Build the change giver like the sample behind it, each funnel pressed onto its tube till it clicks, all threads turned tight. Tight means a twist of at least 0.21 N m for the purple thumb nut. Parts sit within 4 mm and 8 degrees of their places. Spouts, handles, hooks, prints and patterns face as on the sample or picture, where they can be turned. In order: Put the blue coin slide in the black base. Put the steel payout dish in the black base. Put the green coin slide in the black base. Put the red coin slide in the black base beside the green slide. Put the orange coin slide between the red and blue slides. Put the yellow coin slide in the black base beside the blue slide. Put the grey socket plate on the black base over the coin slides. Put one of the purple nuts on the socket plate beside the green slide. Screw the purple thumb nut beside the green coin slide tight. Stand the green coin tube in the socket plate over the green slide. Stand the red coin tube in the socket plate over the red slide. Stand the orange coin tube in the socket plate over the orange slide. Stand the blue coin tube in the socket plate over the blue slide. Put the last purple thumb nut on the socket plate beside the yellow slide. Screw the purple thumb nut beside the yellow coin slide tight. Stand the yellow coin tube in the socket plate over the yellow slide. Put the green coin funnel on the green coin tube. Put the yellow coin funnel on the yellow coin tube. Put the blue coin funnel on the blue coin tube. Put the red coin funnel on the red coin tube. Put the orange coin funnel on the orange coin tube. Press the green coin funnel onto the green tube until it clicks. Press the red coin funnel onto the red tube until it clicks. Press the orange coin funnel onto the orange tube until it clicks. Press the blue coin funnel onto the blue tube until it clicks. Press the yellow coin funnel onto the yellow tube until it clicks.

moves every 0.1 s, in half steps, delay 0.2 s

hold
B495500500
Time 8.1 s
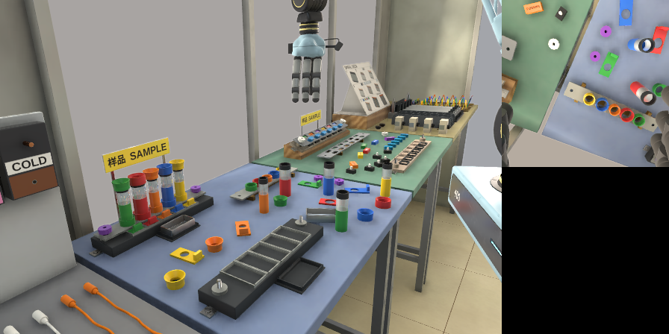C518 R545533542500600500474500403152t500408676i530590678m500590678r470590678e605426450

B484500500
B473500500
B472500500
B483500500
hold
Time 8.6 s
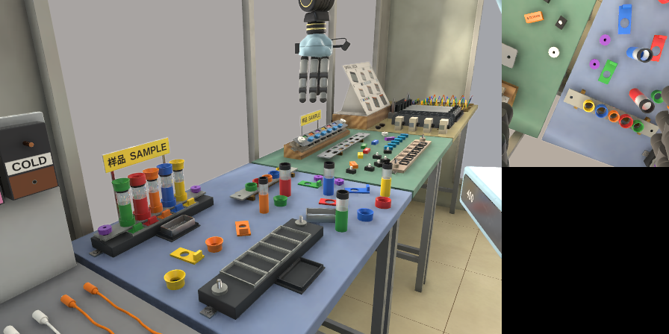C518 R552533540500600500474500403152t500408676i530590678m500590678r470590678e611426449

hold
hold
hold
hold
hold
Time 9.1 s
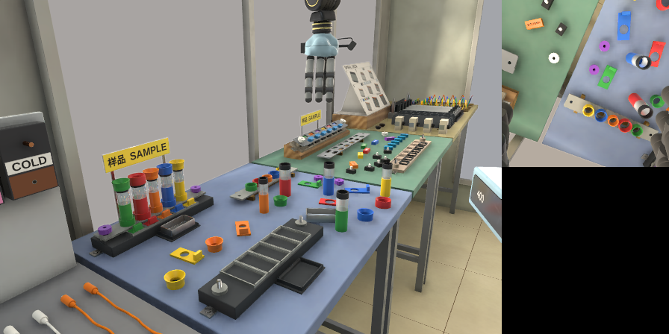C518 R554533540500600500474500403152t500408676i530590678m500590678r470590678e615426448

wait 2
Ri500504498r500504498
Ri500515493r500515493
Ri500522489r500522489
Ri500523487r500523487
Ri500518488r500518488
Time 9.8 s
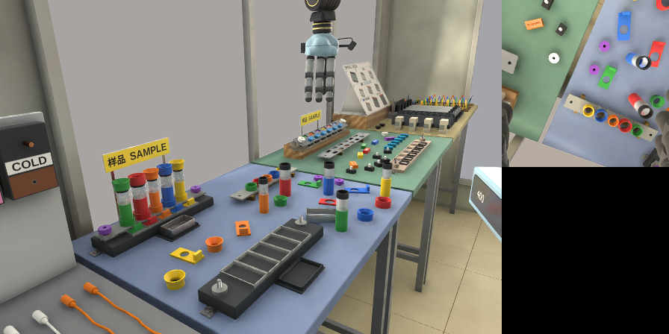C518 R555533540500600500474500403152t500408676i530598675m500590678r470598675e615426448

Ri500511491r500511491
Ri500508493r500508493
Ri500505496r500505496
R500500498t500501500i500506494m500499500r500506494
R509514490t500505500m500496500
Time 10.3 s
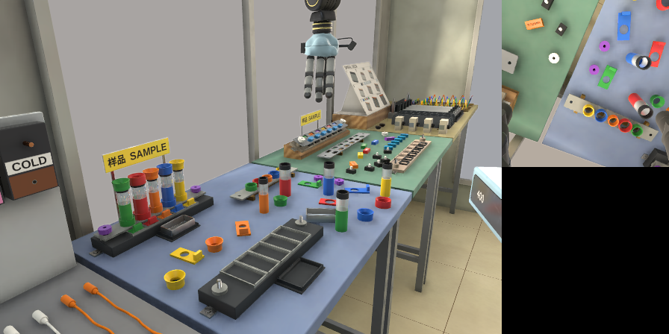C518 R555533540500600500474500403152t500407676i530619662m500590678r470619662e615426448

R522534479t500508500i500503497m500492500r500503497
R538560462500498500500t500510500m500490500
R549578451t500511500m500490500
R558590442500498500500t500509499m500490499
R560592441500498500500t500508499m500490499
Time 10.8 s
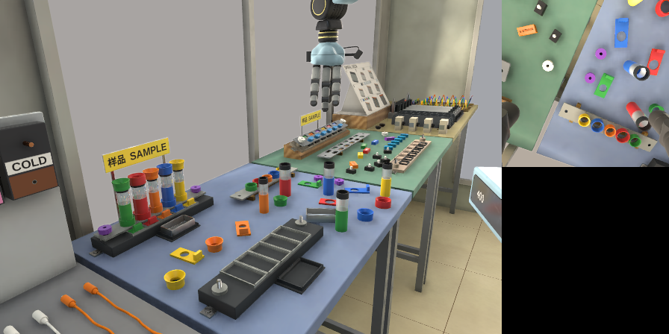C518 R560542534500600500475500403140t500416676i530625656m500580679r470625656e616425446

R558594440500496500500t500506499m500490499
R558594442t500506500m500489500
R558592442500498500500t500507500m500489500
R558592442500498500500t500508500m500488500
R553588445500498500500t500509500m500488500
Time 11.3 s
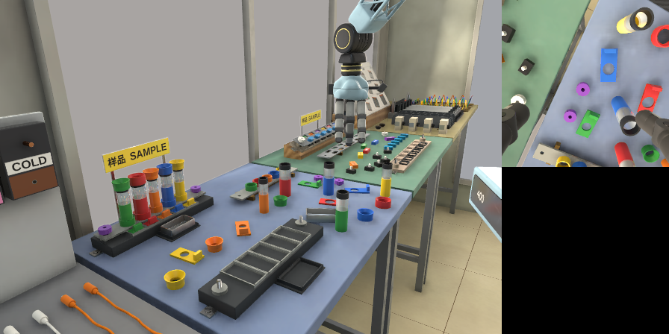C518 R574566519500600500477500403114t500427676i530625657m500565678r470625657e620422442

R547584452500498500500t500509500m500488500
R536572464500498500500t500509500m500488500
R523560475t500509500m500488500
R511536488t500509500m500488500
R503516495t500509500m500488500
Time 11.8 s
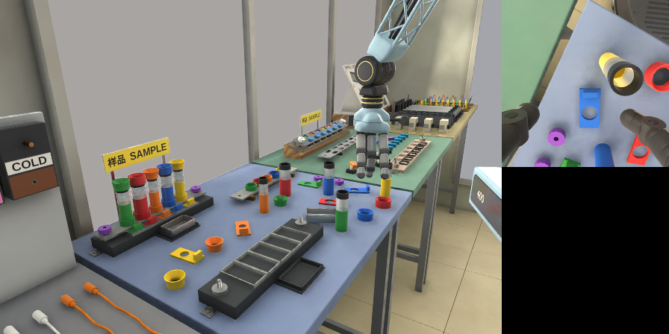C518 R586587507500600500479500402085t500438676i530625657m500547678r470625657e622424446

Rt500509500m500489500
Rt500510500m500495500
Rt500511500m500496500
Rt500512500m500498500
Rt500512500
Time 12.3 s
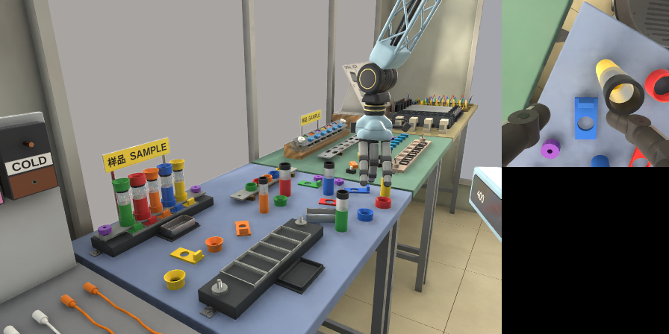C518 R587591506500600500479500402059t500451676i530625657m500533678r470625657e621426449

Rt500508500m500500501
Rt500506499i500498502m500489498r500498502
Rt500501500i500500501m500499500r500500501
Rt500503500
Rt500503500
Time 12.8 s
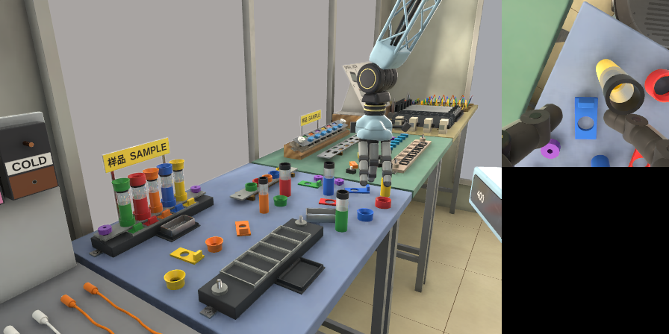C518 R587591506500600500479500402041t500463676i530624657m500528678r470624657e621426449

hold
Ri500501499r500501499
hold
Rt500501500
Rm500499500
R501506502500496500500t500504500m500496500
R501516504500494500500t500505500
R501526504500494500500t500505500m500496500
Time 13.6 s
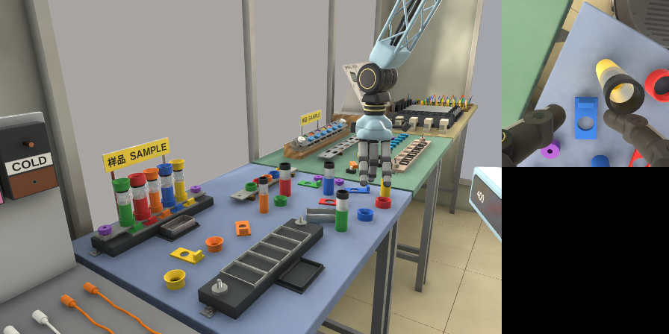C518 R587591506500600500479500402041t500466676i530623658m500530678r470623658e621426449

R501530502t500505500m500496500
R502526500t500505500m500496500
R500520500t500505500m500496500
R500512500t500505500m500496500
Rt500505500m500496500
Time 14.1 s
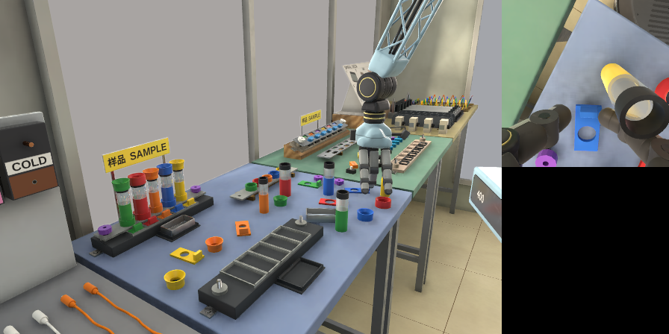C518 R587597507500600500482500402027t500473676i530623658m500524678r470623658e621429454

Rt500505500m500496500
Rt500505500m500496500
Rt500505500m500496500
R500498500t500505500m500496500
R500478500t500504498i500500499m500493497r500500499
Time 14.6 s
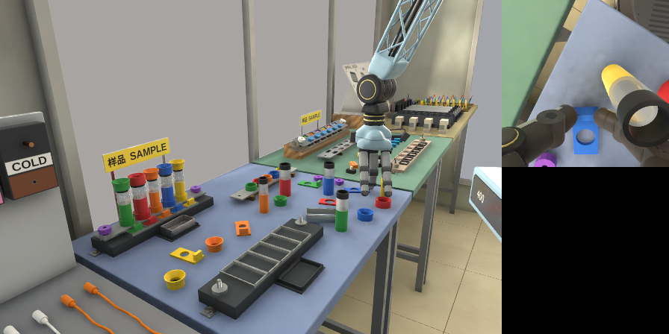C518 R587598507500600500482500402016t500480676i530623658m500519678r470623658e620430455

R500448498i500499501m500493497r500499501
R496412493t500505498i500498502m500492497r500498502
R490390483t500504499i500499501m500494499r500499501
R470390462500504500500t500499502i500504496m500503503r500504496
R452406435500510500500t500501502m500502503
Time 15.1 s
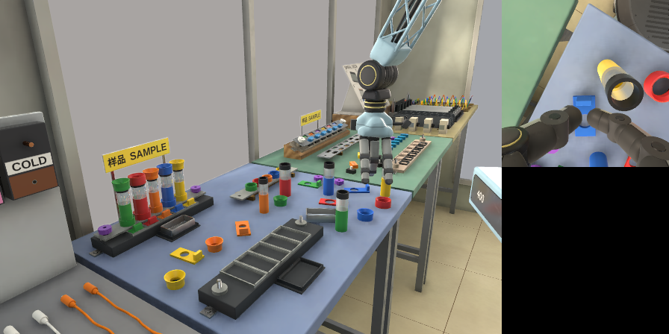C518 R587588506500600500482500402004t500484674i530621661m500512676r470621661e623425447

R435440412500514500500t500501502m500500503
R428470400498514500500t500504501m500496501
R433492407498514501500t500505500m500495500
R458500444t500503499m500495498
R486502480t500511495i500501499m500483492r500501499
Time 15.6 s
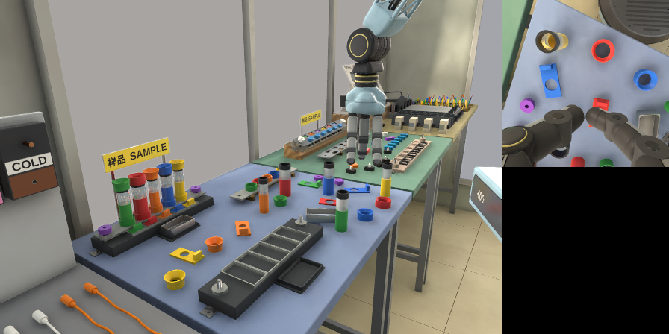C518 R572568487500600501473501404000t500487676i530621661m500510679r470621661e620415424

Rt500513494i500495504m500480490r500495504
Rt500506498i500488509m500490496r500488509
Rt500502499i500491507m500496498r500491507
R501502502t500501499i500499501m500497499r500499501
R512514517500496500500t500495500i500505496m500504500r500505496
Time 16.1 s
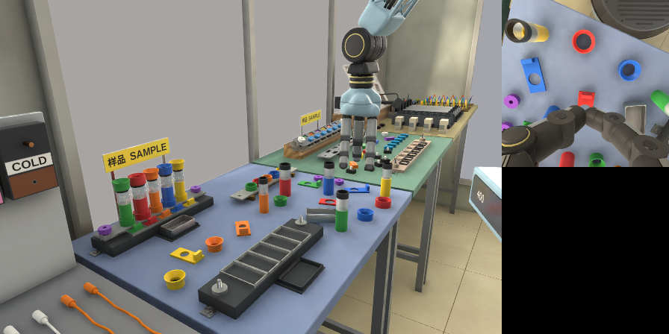C518 R569568483499600501470500404000t500489676i530611668m500507678r470611668e619414421

R524530537500492498500t500485500m500515500
R540550564500488498500t500478500i500511491m500523500r500511491
R550564581500486498500i500511491m500521500r500511491
R555570584500484498500m500513500
R551570577500486498500m500505500
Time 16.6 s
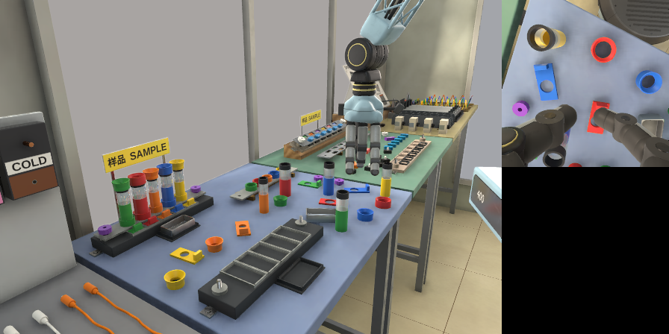C518 R574576492500600500477501403025t500475676i530613667m500523678r470613667e619416429

R539562559500488498500i500505496r500505496
R525552539t500500501i500505496
R512530519502496500500t500501500
Rt500501500i500505496r500505496
R502500500i500505496r500505496
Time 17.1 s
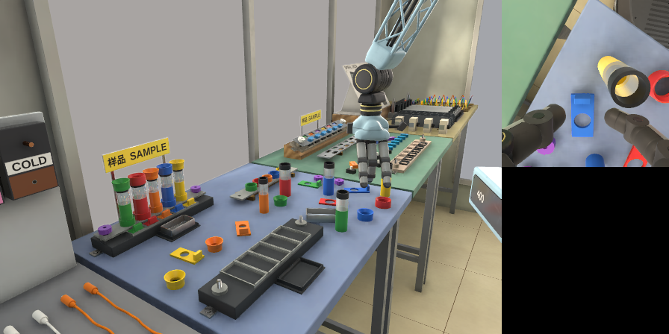C518 R585592507501600499486500401042t500466676i530619662m500531678r470619662e621427450

Ri500504496r500505496
hold
Ri500503497
Rt500502500i500503497m500498500
R500510500t500505500m500495500
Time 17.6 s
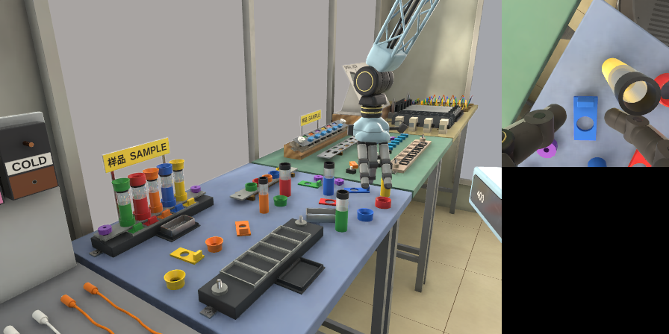C518 R585592507501600500487500401041t500467676i530621660m500531678r470624658e621427451

R500520500500500498500
R500528500t500505500m500495500
R500528500t500505500m500495500
R500526498t500505500m500495500
R500520500t500505500m500495500
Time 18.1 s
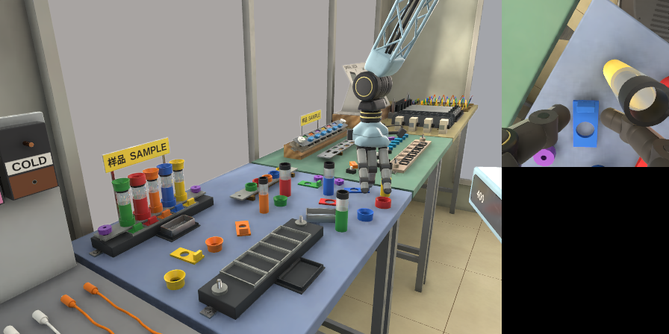C518 R585596507502600500487501401031t500472676i530620661m500526678r470625657e620429454

R500512500t500505500m500495500
Rt500505500m500495500
Rt500505500m500495500
Rt500503499m500494498r500499501
Rt500511496i500501499m500482493r500495504
R498496500t500518492i500497502m500472486r500493506
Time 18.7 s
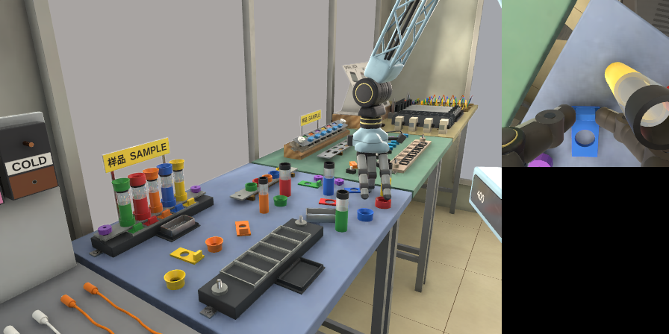C518 R586600507502600500487501401019t500478676i530620661m500520679r470625657e618431457

R498472500t500520491i500494505m500470485r500493506
R499440498t500521491i500493505m500469485r500492506
R496406491500502500500i500495503r500492506
R488388481500504500500t500520492i500496503m500469485r500492506
R469392457498508500500i500494504r500492505
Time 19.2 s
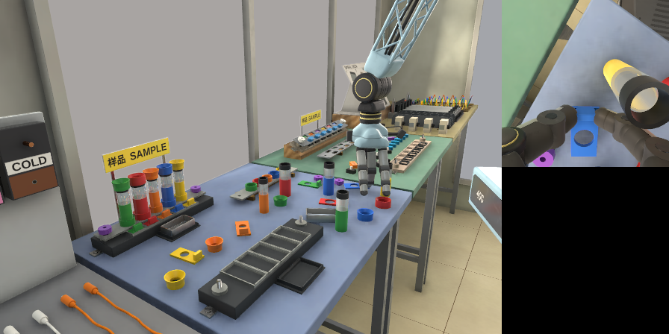C518 R585595507502600501487501401015t500480675i530613667m500519678r470617664e620428452

R451412430498510500500i500493504r500492505
R434446409498514500500i500497502
R427476397500518500500i500498501r500494504
R422496392498518500500i500497501r500494503
R422504390498518501500i500498501r500496502
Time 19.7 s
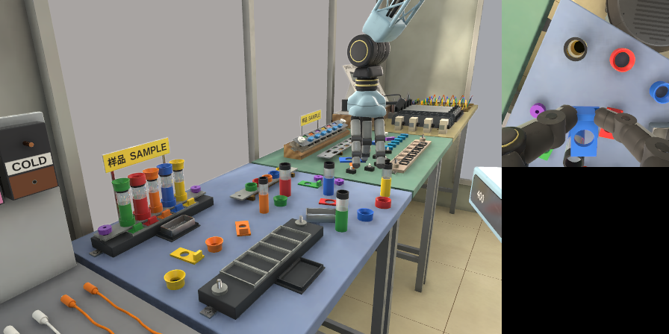C518 R578572497502600501481501402015t500480675i530605672m500519678r470606671e620417429

R422506390498518501500i500497501r500499500
R424506392500518502500i500496502r500498501
R422506392498518501500
R422506392498518501500i500496502r500497501
R422504392498518501500
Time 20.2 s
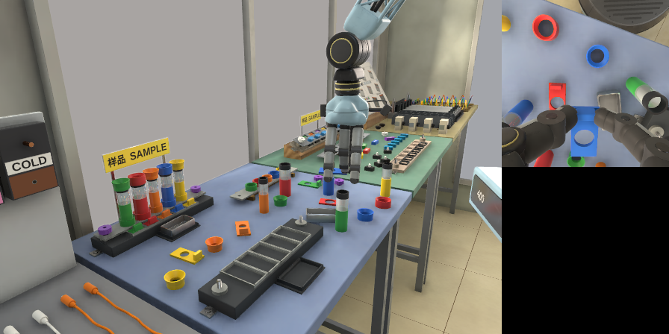C518 R556571467502600501463501407015t500480675i530601674m500519678r470600674e612414418

R422504392498518501500
R424504392498518501500i500498501r500497501
R423508394500518502500
R426516399500518502500
R431526404498516501500
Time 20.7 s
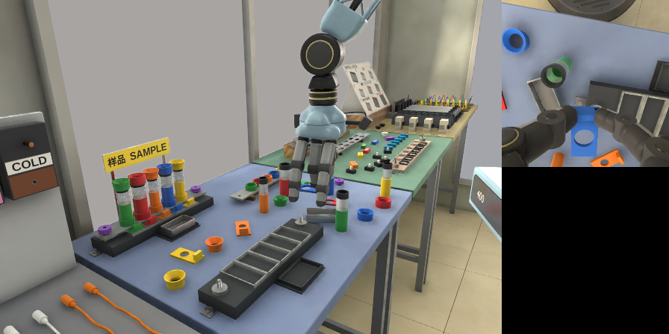C518 R535572440502600500449501414015t500480675i530597675m500519678r470597675e603414413

R443544422498512501500
R457560442498508501500
R474568465498506501500
R487560484
R499538496
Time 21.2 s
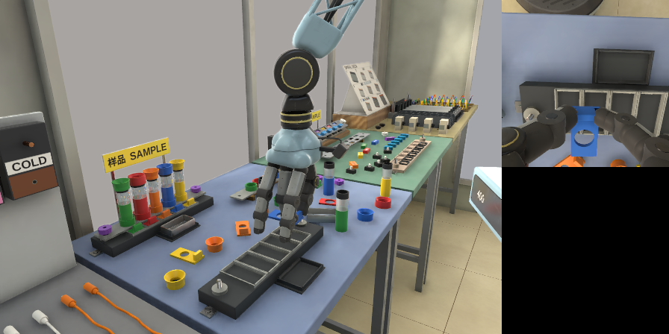C518 R519581418502600500438501421015t500480675i530596676m500519678r470595676e587419413

hold
hold
R500498502500500500500
hold
hold
